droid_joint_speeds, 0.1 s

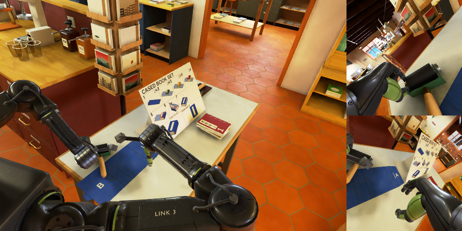R joints 122 72 -121 131 69 -58 50, 417 -245 142, 0 0 -100, 96 27 0, 50, tips 15 14 124, 24 79 126, 6 80 126, -10 40 66, -22 40 59. L joints 96 -2 -124 105 62 -109 154, 440 68 28, 24 29 -93, -66 -65 -37, 2, tips 15 -35 123, 18 -61 124, 6 -45 63, -10 -43 56, -22 -42 51. Torso joints 377. Base. Camera -120 -442 778, 77 18 -61, 28 -96 7

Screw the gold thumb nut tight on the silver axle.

[0.08, 0.00, 0.05, -0.01, 0.13, -0.07, -0.06, 0.48, 0.000, 0.000, 0.000, 0.000, 0.000, 0.000, 0.000, 0.000, 0.000, 0.000, 0.000, 0.000, 0.000, 0.000, 0.000, 0.01, 0.07, 0.12, 0.06, -0.02, -0.11, -0.07, 1.00, -0.040, 0.121, 0.040, -0.010, -0.129, 0.060, 0.000, 0.000, 0.000, 0.000, 0.000, 0.000, 0.000, 0.000, 0.000, -0.035, 0.000, 0.000, 0.00]
